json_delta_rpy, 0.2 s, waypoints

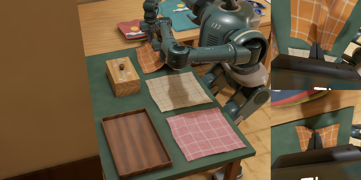R 308 -302 61, -1 0 -100, -100 0 1, 2. L 309 -99 61, 1 0 -100, -100 0 -1, 2. Base. Camera 834 1271 1062, -20 -75 -63, -96 29 -3

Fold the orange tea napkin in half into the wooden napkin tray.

{"right": {"position": {"x": 0.0, "y": 0.0, "z": -10.0}, "rotation": {"roll": 0.6, "pitch": -0.7, "yaw": 0.2}, "grip": 0.00}, "left": {"position": {"x": 0.0, "y": 0.0, "z": -10.0}, "rotation": {"roll": -0.3, "pitch": 0.4, "yaw": 0.0}, "grip": 0.00}, "base": {"forward": -0.5, "left": 0.3, "turn_left": 0.0}}
